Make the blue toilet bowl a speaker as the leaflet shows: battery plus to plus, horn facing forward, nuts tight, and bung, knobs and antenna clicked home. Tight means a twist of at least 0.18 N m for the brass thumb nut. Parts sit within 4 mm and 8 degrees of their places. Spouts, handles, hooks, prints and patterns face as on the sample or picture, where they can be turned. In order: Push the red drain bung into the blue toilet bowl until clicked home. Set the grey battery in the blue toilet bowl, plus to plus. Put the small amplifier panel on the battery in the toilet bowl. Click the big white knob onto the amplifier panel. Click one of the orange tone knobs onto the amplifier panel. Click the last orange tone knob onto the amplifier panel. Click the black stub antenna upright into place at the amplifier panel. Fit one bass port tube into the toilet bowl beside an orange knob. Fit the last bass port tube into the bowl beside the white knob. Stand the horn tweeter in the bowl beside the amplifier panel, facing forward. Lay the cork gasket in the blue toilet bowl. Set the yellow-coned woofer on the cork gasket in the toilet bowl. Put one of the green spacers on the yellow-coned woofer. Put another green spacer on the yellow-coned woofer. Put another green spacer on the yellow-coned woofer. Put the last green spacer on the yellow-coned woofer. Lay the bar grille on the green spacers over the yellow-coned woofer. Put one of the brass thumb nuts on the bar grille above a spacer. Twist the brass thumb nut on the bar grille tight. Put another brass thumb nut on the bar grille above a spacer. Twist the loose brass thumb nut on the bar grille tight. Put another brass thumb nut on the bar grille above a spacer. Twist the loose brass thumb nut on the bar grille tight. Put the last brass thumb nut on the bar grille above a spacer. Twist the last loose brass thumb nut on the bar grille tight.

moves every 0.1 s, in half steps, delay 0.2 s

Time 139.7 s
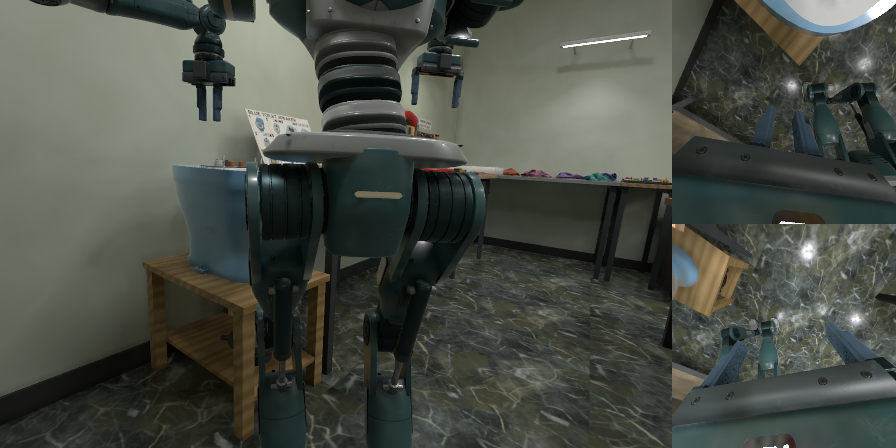C510 R564458498500600501599500516110e619382452 L418479463499600500599500486025e368428407

B496503500
B499502500
B499504500
B498509500
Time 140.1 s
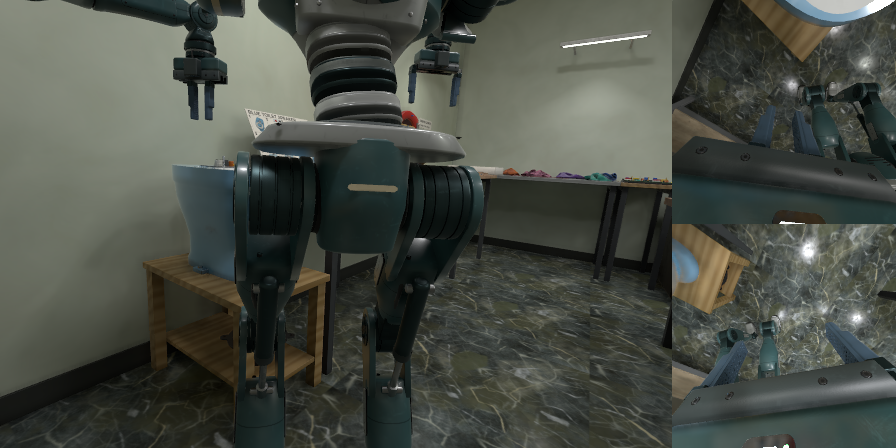C510 R562458495500600501599500516110e617382449 L416479460499600500599500486025e366428404

B496514500
B494519500
B493524500
B492527500
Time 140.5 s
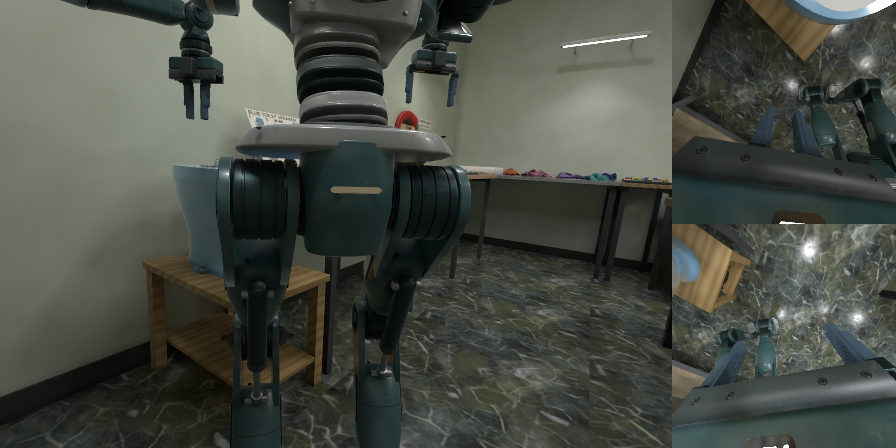C510 R558458493500600501599500516110e612382447 L412479458499600500599501486025e361428402

B491530500
B490533500
B490535500
B489537500
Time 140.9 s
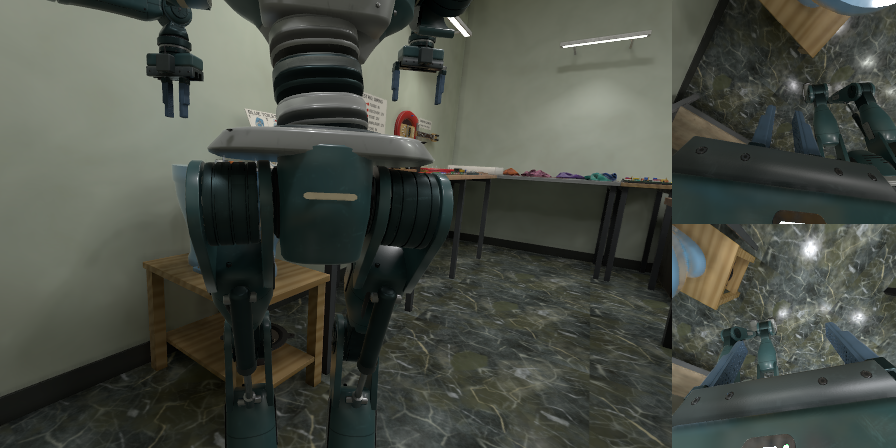C510 R545458487500600501599500516110e600382441 L399479452499600500599501486025e349428396

L500500500 B489537500
B489537500
B490536500
B490535501
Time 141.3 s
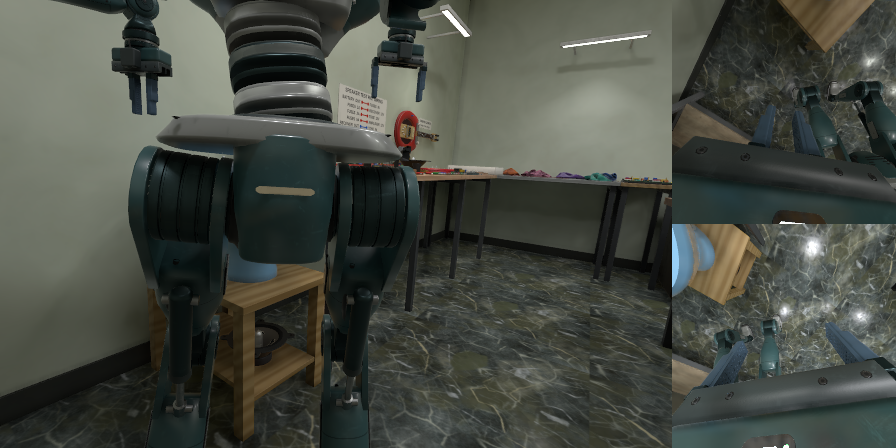C510 R531458481500600501599500516110e585382434 L385479445500600500599500486025e334428389

B491532501
B491530500
B492526500
B494522500
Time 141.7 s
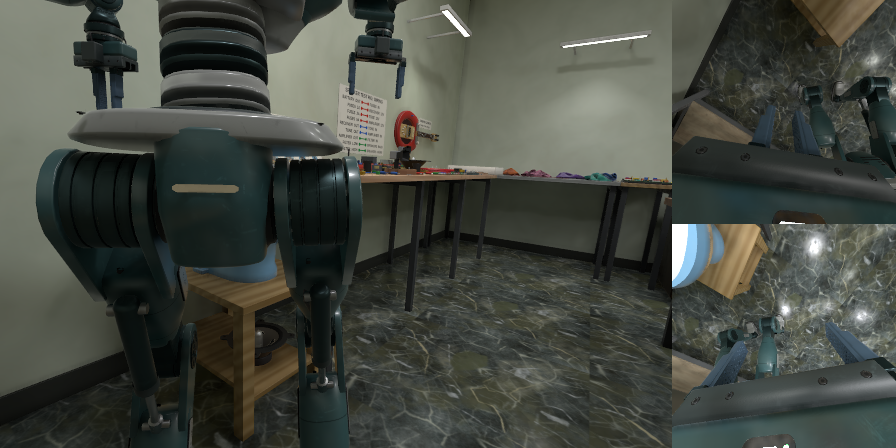C510 R517458474500600501599500516110e571382428 L371479439500600500599500486025e320428383

B495518500
B496514500
B497509500
hold
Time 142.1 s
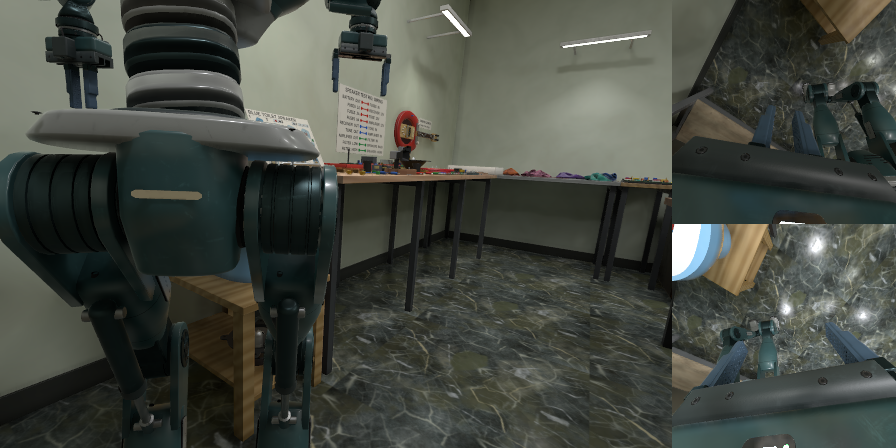C510 R508458470500600501599500516110e563382424 L362479434500600500599500486025e312428379

B502503500
B506507500
B509514500
B513520500
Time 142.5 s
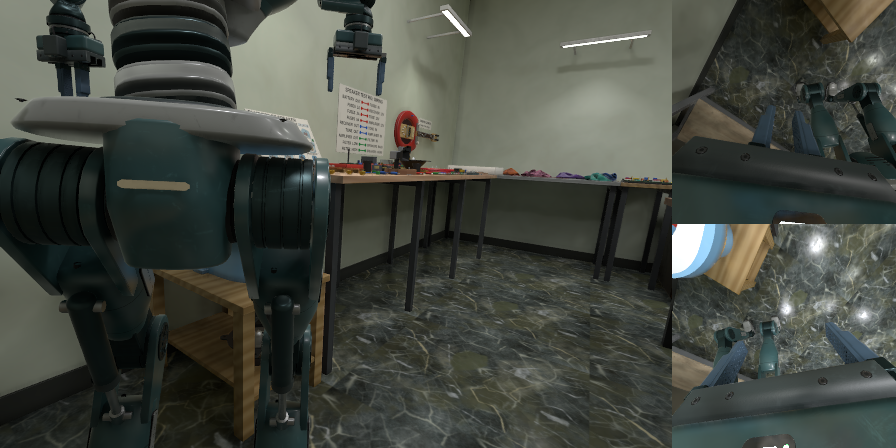C510 R507458470500600501599500516110e561382425 L361479434499600500599501486025e310428379

B516525500
B519529500
B521532500
B523534500
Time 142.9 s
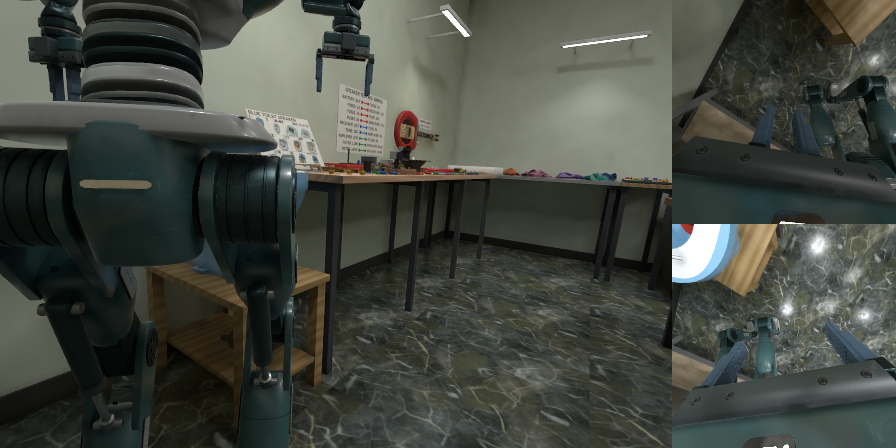C510 R497458474500600501599500516110e550382430 L351479439499600500599501486025e299428384

B524535500
B524536500
B524535500
B523534500
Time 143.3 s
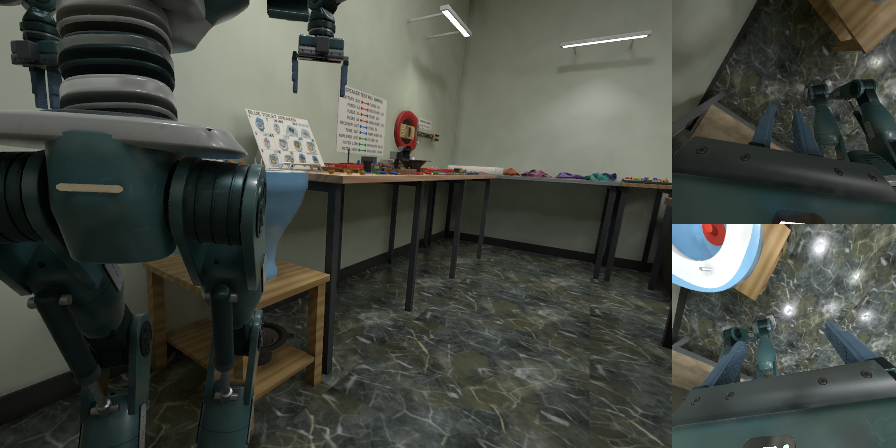C510 R480458482500600501599500516110e534382437 L334479446499600500599501486025e283428392

B521531500
B518528500
B515523500
B512518500
